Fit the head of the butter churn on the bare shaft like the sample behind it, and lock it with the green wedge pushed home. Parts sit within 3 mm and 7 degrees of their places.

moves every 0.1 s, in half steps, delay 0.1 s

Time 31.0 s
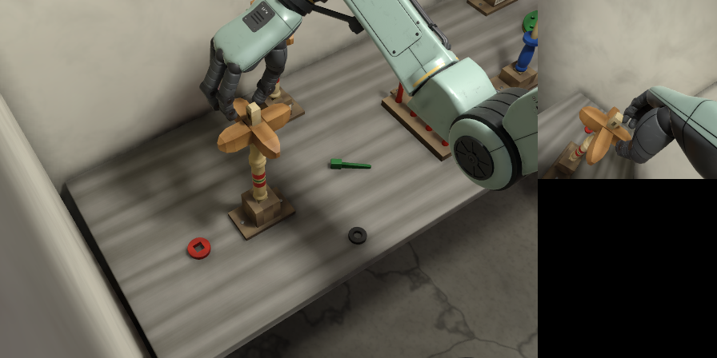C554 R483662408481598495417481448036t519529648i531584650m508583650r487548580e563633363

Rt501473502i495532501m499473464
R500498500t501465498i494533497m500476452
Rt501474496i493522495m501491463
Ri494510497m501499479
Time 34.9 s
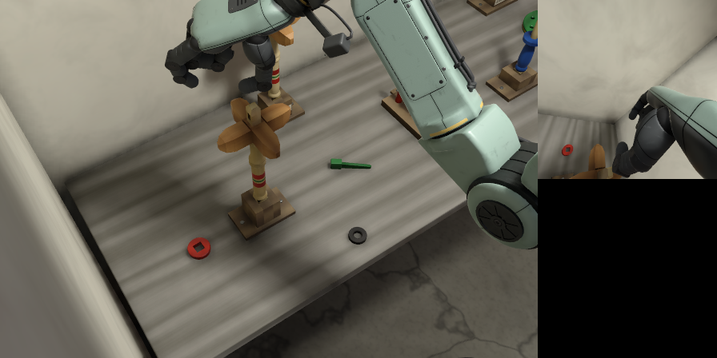C554 R476640394478597507402478500033t522521632i521593635m508553590r487548580e568640345

R487526449492534506500
R489530452492534506500t500499501i500501501
R488534455490534507500
R489538459490534507500
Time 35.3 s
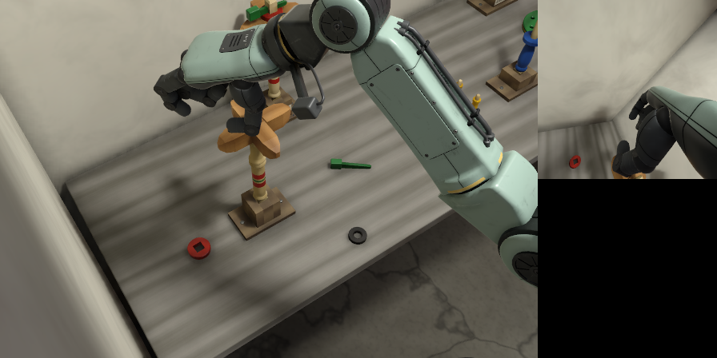C554 R473646382477597507407476527031t521522630i522591632m508553590r487548580e575644333

R489542464490534507500
R491544465491534508500
R490548468493534507500
R491550472492534506500
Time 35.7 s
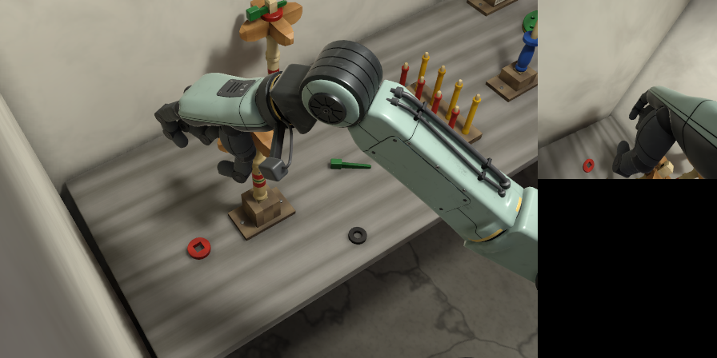C554 R470655373473596506419474552031t521522631i522591632m508553590r487548580e583645326

R491550477490534507500
R492552481490534507500
R493552486490534507500
R493554490490534507500
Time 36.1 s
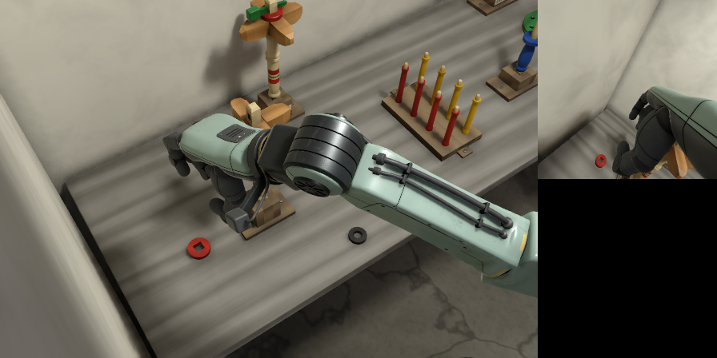C554 R468666368471595507437475573031t521522631i522591632m508553590r487548580e587645324

R495556496489534505500
R493556500489534505500
R493556505491534504500
R494558509491534504500
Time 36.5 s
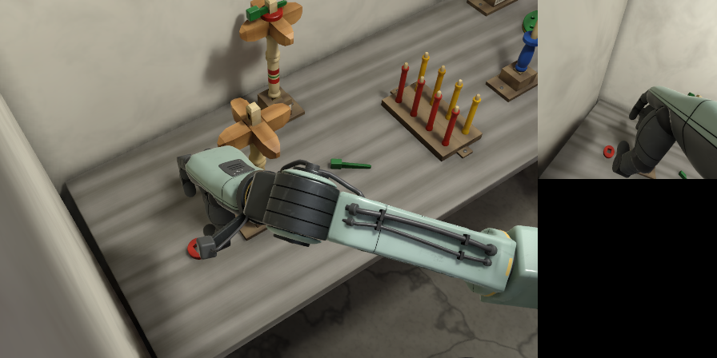C554 R467678367468595507459479589031t521522631i522591632m508553590r487548580e585645324

R496560512489534505500
R495562513489534505500
R495564518489534505500
R495564521489534505500
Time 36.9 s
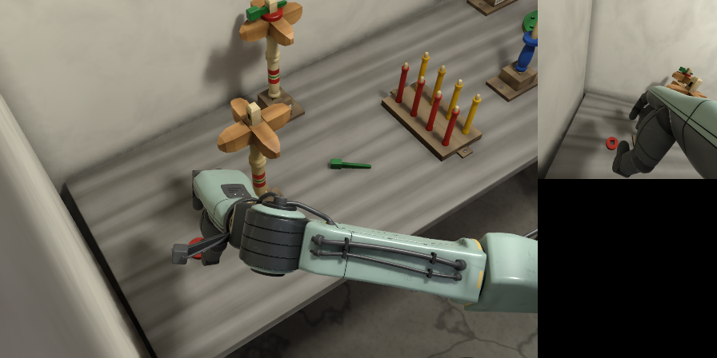C554 R466692369467594508485486598031t521522631i522591632m508553590r487548580e579645324

R496566522489532505500
R494566523489530505500
R494560523492524506500
R496552519493520505500
